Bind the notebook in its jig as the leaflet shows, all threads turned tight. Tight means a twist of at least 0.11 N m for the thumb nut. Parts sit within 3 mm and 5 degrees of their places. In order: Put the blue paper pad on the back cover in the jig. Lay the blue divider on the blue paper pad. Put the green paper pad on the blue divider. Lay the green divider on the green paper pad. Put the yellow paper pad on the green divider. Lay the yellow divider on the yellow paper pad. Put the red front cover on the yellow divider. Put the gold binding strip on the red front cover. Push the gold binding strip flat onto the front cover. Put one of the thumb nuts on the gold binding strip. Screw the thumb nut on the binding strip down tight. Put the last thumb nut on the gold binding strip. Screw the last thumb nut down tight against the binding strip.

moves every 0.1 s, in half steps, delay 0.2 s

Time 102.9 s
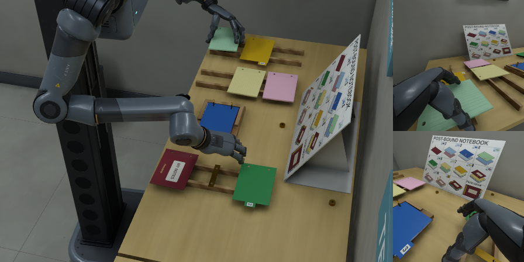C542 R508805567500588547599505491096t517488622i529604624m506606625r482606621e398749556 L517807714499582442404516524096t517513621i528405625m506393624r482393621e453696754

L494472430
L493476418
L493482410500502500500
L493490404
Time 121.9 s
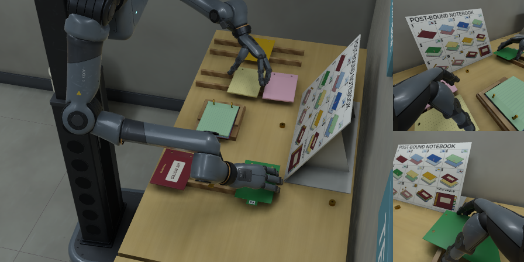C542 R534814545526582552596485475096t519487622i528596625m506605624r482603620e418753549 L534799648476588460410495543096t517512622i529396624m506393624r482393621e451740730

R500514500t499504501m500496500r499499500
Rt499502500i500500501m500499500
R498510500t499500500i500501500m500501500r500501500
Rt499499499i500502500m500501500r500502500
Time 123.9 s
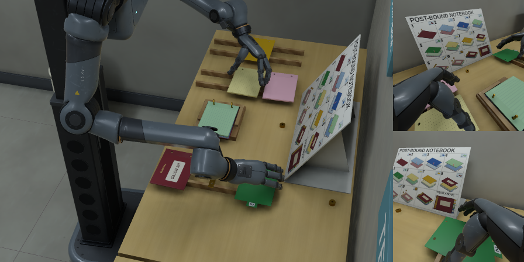C542 R534808545526582551596485475096t517483620i529609622m506610623r482610619e416753549 L534799648476588460410495543096t517512622i529396624m506393624r482393621e451740730

Rt500501501
hold
hold
Rt500499500
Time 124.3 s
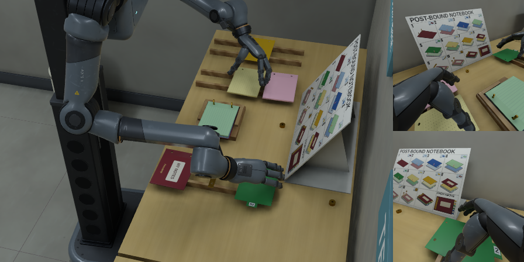C542 R534808545526582552596485475096t517484620i529609622m506610623r482610619e416753549 L534799648476588460410495543096t517512622i529396624m506393624r482393621e451740730

Rt500499500
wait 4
R506508500502504500500
R510518500502506500500
R510522500
R508522498500502500500
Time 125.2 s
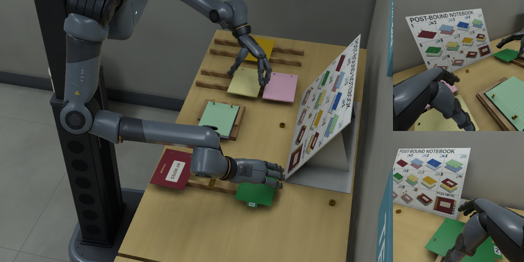C542 R534809545527581552595485473096t517484620i529609622m506610623r482610619e417753550 L534799648476588460410495543096t517512622i529396624m506393624r482393621e451740730

R504522498
R500522500
R500520500
R500516500
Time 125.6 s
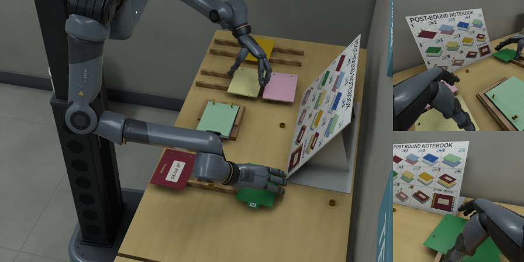C542 R536814545528581552595485472096t517484620i529609622m506610623r482610619e419753550 L534799648476588460410495543096t517512622i529396624m506393624r482393621e451740730

R498512500
hold
Rt498507503i500495502m500496502r500496502
Rr501490502
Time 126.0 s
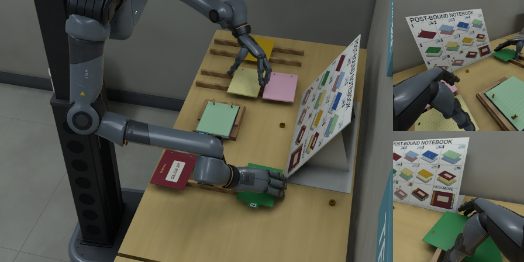C542 R536816544527581552595486472096t519483620i529609622m506610623r482610619e420753549 L534799648476588460410495543096t517512622i529396624m506393624r482393621e451740730

Rm500496502
Rt498507502m500495500r500496502
Rt498503501i500496501m500500499r501493501
Rt498506502i500495501m500501500r501491501
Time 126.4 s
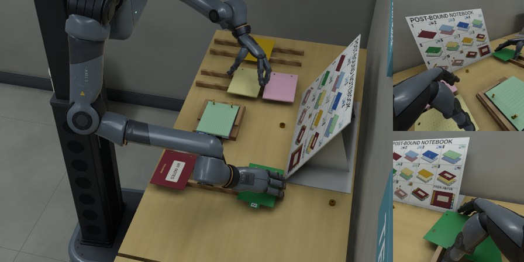C542 R536816544528581551595485472096t519484621i529604624m506606625r482607620e420754549 L534799648476588460410495543096t517512622i529396624m506393624r482393621e451740730

hold
Rt498507502i500497501m500498501
Rr501494501
Rr500497501
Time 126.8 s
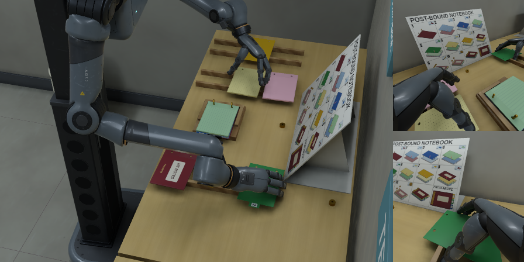C542 R536816544528581551595484472096t519484621i528599625m506607625r482605619e420754549 L534799648476588460410495543096t517512622i529396624m506393624r482393621e451740730

R498506502r500497501
R498498502
R500490502
R500482500t499506502i500497500m500494500r500497501
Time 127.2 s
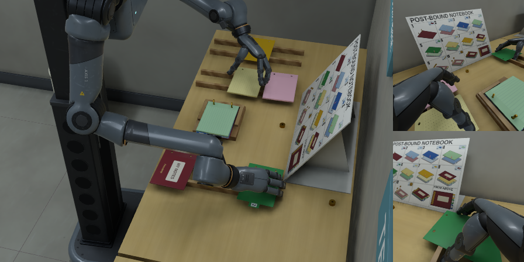C542 R536816545528581551595485473096t519486622i528598625m506606625r482604620e420754549 L534799648476588460410495543096t517512622i529396624m506393624r482393621e451740730

R498476500
R498474500t500506502m500496500
R500480500
R500492500
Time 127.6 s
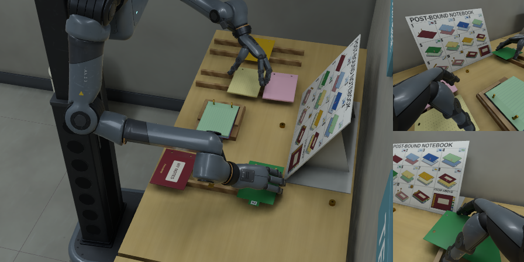C542 R536813545528581551595485472096t518486622i528597625m506605625r482602620e418753550 L534799648476588460410495543096t517512622i529396624m506393624r482393621e451740730

hold
R500500500
hold
hold
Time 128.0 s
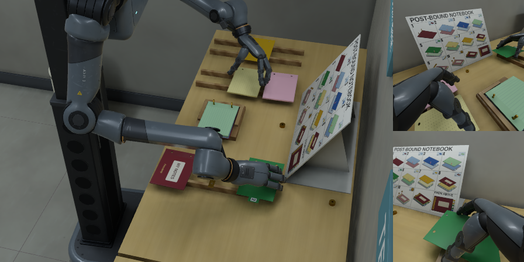C542 R536810545528581551595485472096t518487622i528597625m506605624r482602620e418753550 L534799648476588460410495543096t517512622i529396624m506393624r482393621e451740730

Rt499504501i500501500
Ri500503500
Ri500504499m500499500
hold
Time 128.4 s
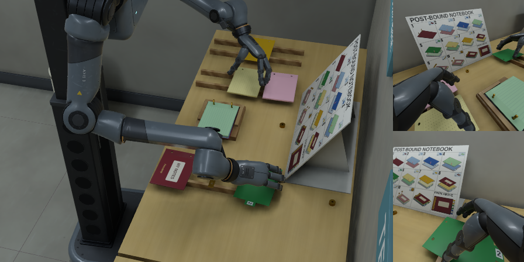C542 R536810545528581551595485472090t517493624i528597625m506602625r483601621e418753550 L534799648476588460410495543096t517512622i529396624m506393624r482393621e451740730

hold
Ri500501500
hold
hold
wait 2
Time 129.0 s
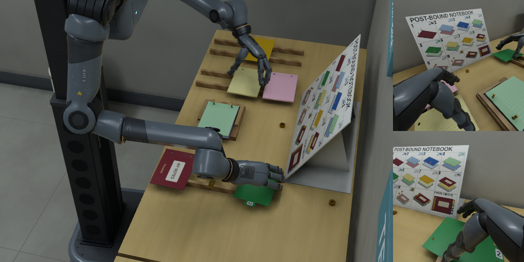C542 R536810545528581551595485472091t517493624i528600625m506601625r483601621e418753550 L534799648476588460410495543096t517512622i529396624m506393624r482393621e451740730

hold
hold
R500496500t500495499i500505499m500505500r500505500
R500492500t500491496i501509497m500509498r499509499
R500490500t500492497
R500490500t500495498
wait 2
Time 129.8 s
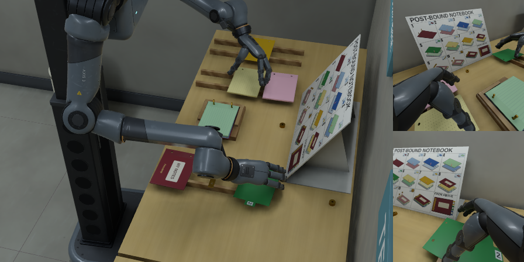C542 R536808545528581551595485472096t517485621i529608622m506609623r482609620e417753550 L534799648476588460410495543096t517512622i529396624m506393624r482393621e451740730

hold
hold
hold
hold
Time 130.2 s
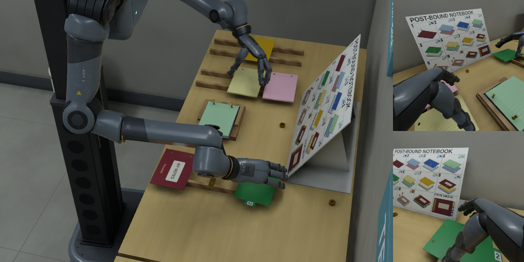C542 R536808545528581551595485472096t517484621i529609622m506610623r482609620e417753550 L534799648476588460410495543096t517512622i529396624m506393624r482393621e451740730

hold
Rt500501500
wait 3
R498500498506494496500t500501500i500499500r500499500e504498488
R498502496512486494500t500503501i500497501
R498504492518482491500t500501500i500499500
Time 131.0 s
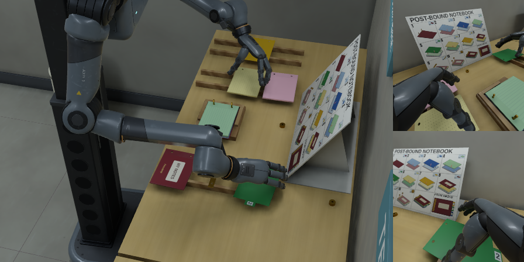C542 R536808545528581552595485473096t517485620i529609622m506610623r482609620e417753550 L534799648476588460410495543096t517512622i529396624m506393624r482393621e451740730

R498506490518482491500t500502501i500499501
R500510494512488494500
R502514500
R498518504t500502500i500498500m500499500
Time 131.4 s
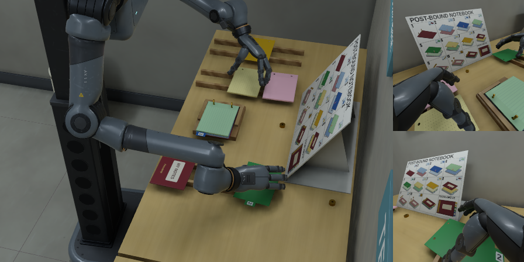C542 R535809544525572564597482483096t517487621i529608622m506610623r482608620e421751543 L534799648476588460410495543096t517512622i529396624m506393624r482393621e451740730

R498518502t500499500i500499500m500501500
R500520502t499501500i500499500m500499500
R500524500500500500500
Ri500499501m500499500r500495501
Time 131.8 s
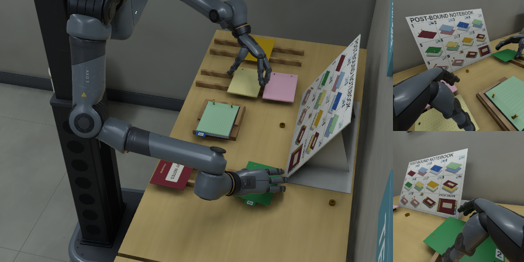C542 R535812544525571566597481484096t522487622i529606623m506610623r482608620e424752543 L533799648476588460410495543096t517512622i529396624m506393624r482393621e451740730

hold
R498516504
L502500500
R498514504
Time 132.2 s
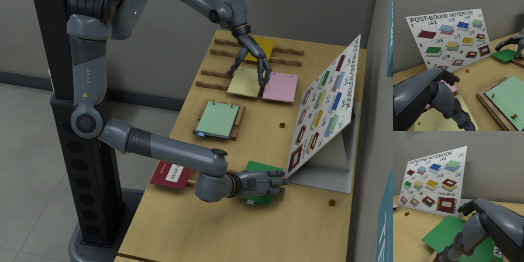C542 R535813544524571566597483484096t525488621i529606624m506609623r482604621e425752543 L533799648476588460410495543096t517512622i529396624m506393624r482393621e451740730

hold
hold
Rt492501501
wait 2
Rt492502500i500499500m500499501r500499500
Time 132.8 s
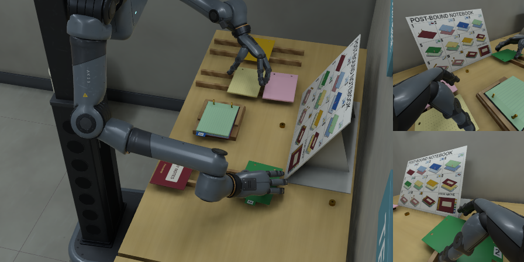C542 R535813544524571566597483484096t525488622i529605624m506609623r482604621e425752543 L533799648476588460410495543096t517512622i529396624m506393624r482393621e451740730

Rt492502500
Ri500499500r500499500
Rt492507502i500495501m500494501r500495500
Ri500494501m500494501
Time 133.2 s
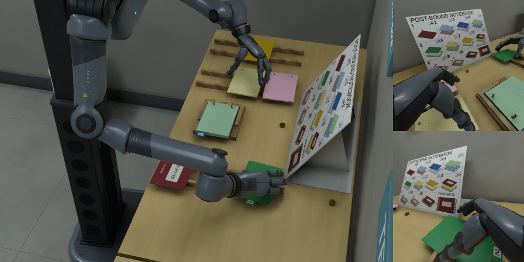C542 R535813544523571566597483484096t525488622i529604624m506608624r482603621e425752543 L533799648476588460410495543096t517512622i529396624m506393624r482393621e451740730

Rt492507502m500495501
Rt492507502i500497501m500497501
Rm500498500
Ri500499500
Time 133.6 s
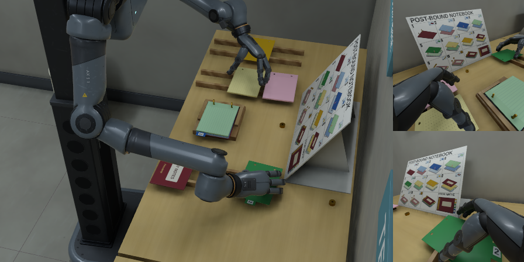C542 R535812544523571566597483484094t525490623i528598625m506602625r483598621e425752542 L533799648476588460410495543096t517512622i529396624m506393624r482393621e451740730

hold
hold
hold
hold
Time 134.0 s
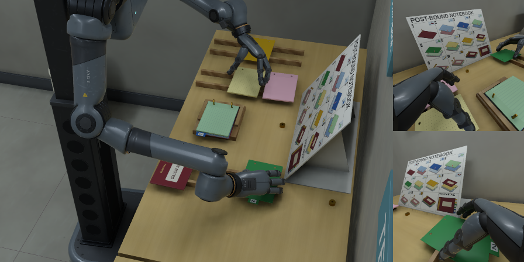C542 R535812544523571566597483484089t526493624i528597625m506601625r483598621e425752543 L533799649476588460410495543096t517512622i529396624m506393624r482393621e451740730

hold
Rt491504501
hold
R500516502498498496500
R500516500498494496500
R498514500498492496500
R498514498498490496500m500499500
R498514496498490496500
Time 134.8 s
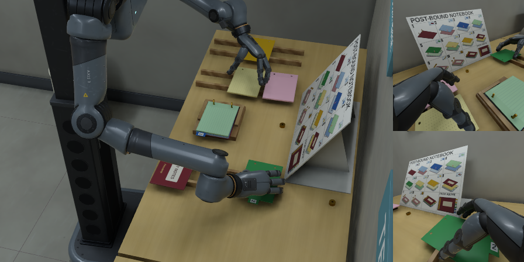C542 R535813544521571567598483487089t526494624i528597625m506601625r483598621e426751542 L533799649476588460410495543096t517512622i529396624m506393624r482393621e451740730

R498514494496490496500t490503500
R498512492496492496500i500499500
hold
Rt490500500i500501500m500501500r500500501
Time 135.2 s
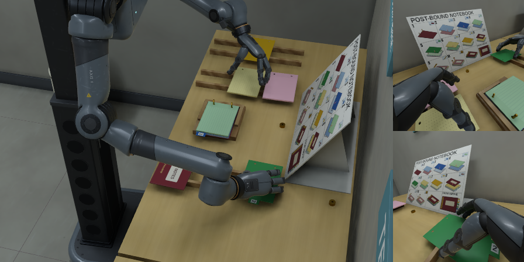C542 R535813544517571569598483493086t527496625i528597625m506600625r483598621e428751540 L533799649476588460410495543096t517512622i529396624m506393624r482393621e451740730

Rt490496499i501505499m500504500r500503500
Rt490491497i501510498m500507499r499507500
Rt490489497i501510498m500507499r499508499
Rt488488496
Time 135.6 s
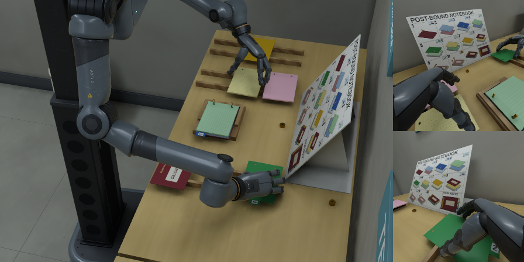C542 R535813544516571569598483494088t527496625i528599625m506602625r483601621e429751540 L533799649476588460410495543096t517512622i529396624m506393624r482393621e451740730

Rt494494498
R500500500t499498499m500501500
Rt501501500
hold
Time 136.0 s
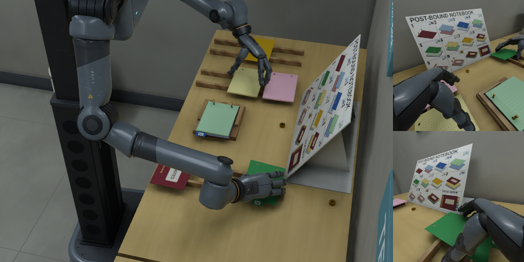C542 R535814543517571568598482495096t516485621i529608623m506608624r482608620e429751541 L534799648476588460410495543096t517512622i529396624m506393624r482393621e451740730

hold
R502496500
R502484500
R500474500498502500500
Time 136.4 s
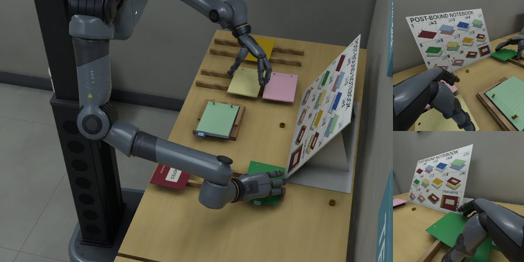C542 R535814543517571568598481495096t517486621i529608623m506608624r482608620e429751541 L534799648476588460410495543096t517512622i529396624m506393624r482393621e451740730

R500470502496506502500
R500476504490514504500
R500488506486524506500
R502494508486526506500
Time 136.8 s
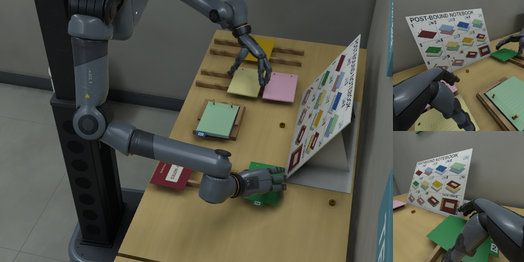C542 R535809543519573565598482492096t517486621i529608623m506609624r482608620e423750540 L534799648476588460410495543096t517512622i529396624m506393624r482393621e451740730

R504494508486522506500
R504496506490514504500
R502500502496506500500
hold
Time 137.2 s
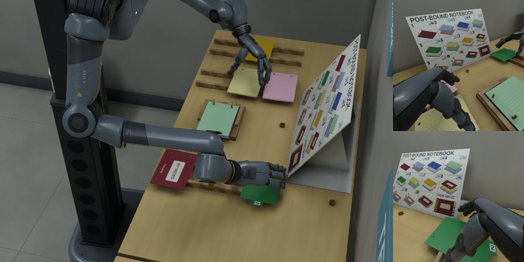C542 R536807544525581554596486476096t517486621i529608623m506609624r482608620e418752545 L534799648476588460410495543096t517512622i529396624m506393624r482393621e451740730

L500500498
hold
hold
hold
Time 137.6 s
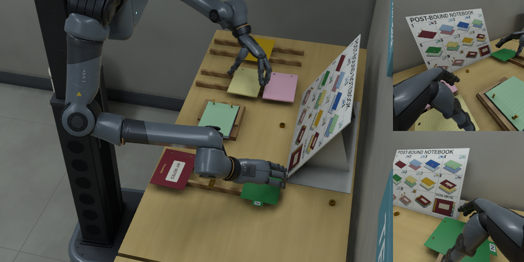C542 R536807544526581553596485475096t517486621i529608623m506609624r482608620e417752545 L534799648476588460410495543096t517512622i529396624m506393624r482393621e451740730

hold
hold
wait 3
R508508502500502500500t500499499i500501499m500501499r500502499
R514518502500504500500t500498499m500502499
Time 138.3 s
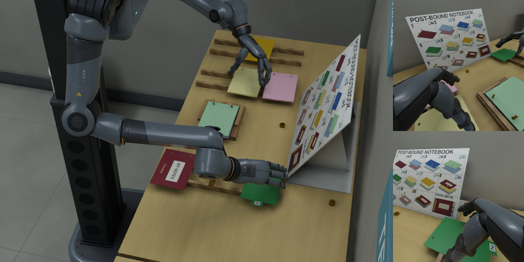C542 R536807544526581553596485475096t517486621i529608623m506609624r482608620e417752545 L534799648476588460410495543096t517512622i529396624m506393624r482393621e451740730

R516524501500504500500
R512524502498504500500m500501500
R506524502
R500524500
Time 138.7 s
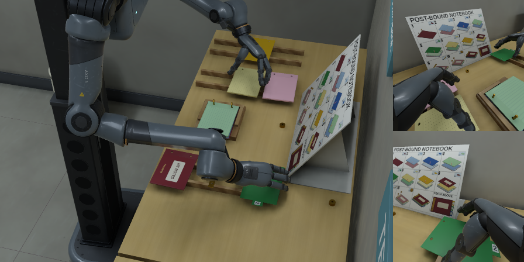C542 R539811544527581552595485473096t517484620i529605624m506610623r482610619e421753547 L534799648476588460410495543096t517512622i529396624m506393624r482393621e451740730

R500522500
R500518500
R500512500
hold
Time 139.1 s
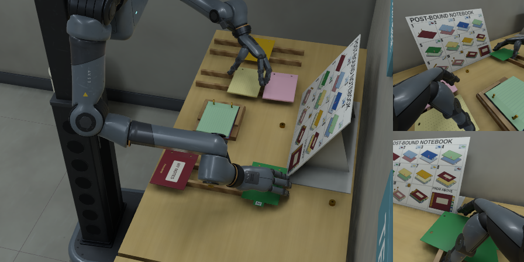C542 R539816544528581551595485472096t517484620i529605624m506610623r482610619e422753547 L534799648476588460410495543096t517512622i529396624m506393624r482393621e451740730

Rt498505503i500496501m500495502r500495502
Rt498510504r501491502
Rt498506502m500495501
Rt498501500m500495500r500496501
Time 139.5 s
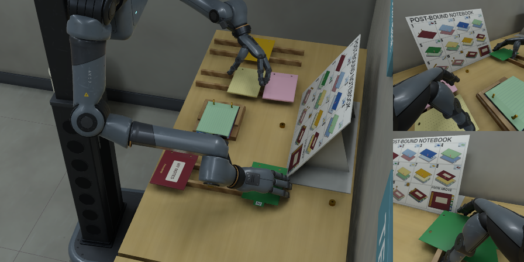C542 R540816544527582551595486472096t519483620i529601625m506608624r482610619e423753547 L534799648476588460410495543096t517512622i529396624m506393624r482393621e451740730

Ri500502499m500495500r501494501
Rt498506502m500501500r501493501
hold
hold
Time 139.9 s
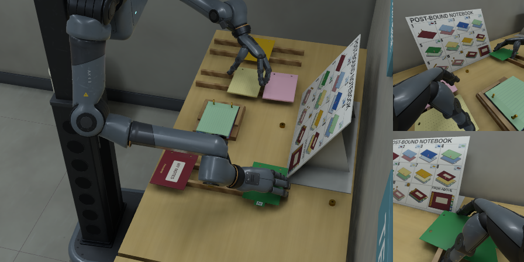C542 R540816544528581551595485472096t519483620i528597626m506603624r482605620e423753547 L534799648476588460410495543096t517512622i529396624m506393624r482393621e451740730

Rm500500501
hold
R498506502
R498500502
R498490502m500499499r500497501
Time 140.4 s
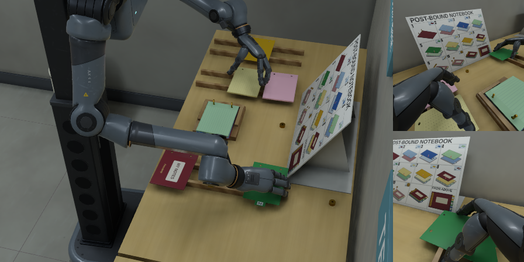C542 R540816544528581551595484472096t519484621i528597626m506606625r482604620e423753547 L534799648476588460410495543096t517512622i529396624m506393624r482393621e451740730

R498482502m500498499
R500476500t500503501m500498500
R500476500
R500480500t501503501
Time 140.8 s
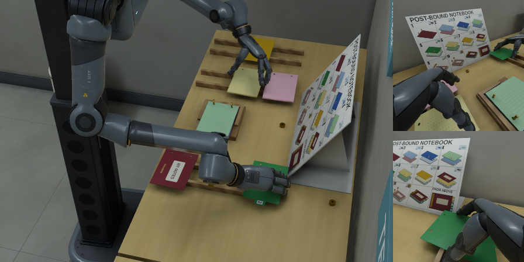C542 R539813545528581551595485472096t517486621i528597626m506606624r482602620e421753547 L534799648476588460410495543096t517512622i529396624m506393624r482393621e451740730

R500490500
hold
hold
hold
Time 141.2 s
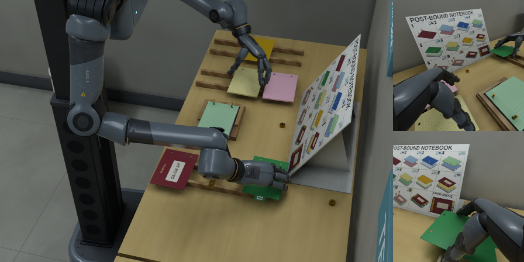C542 R539810545528581551595485472096t518486622i528597626m506605625r482602621e420753547 L534799648476588460410495543096t517512622i529396624m506393624r482393621e451740730

hold
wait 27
R494492512
R487484528
R476478549
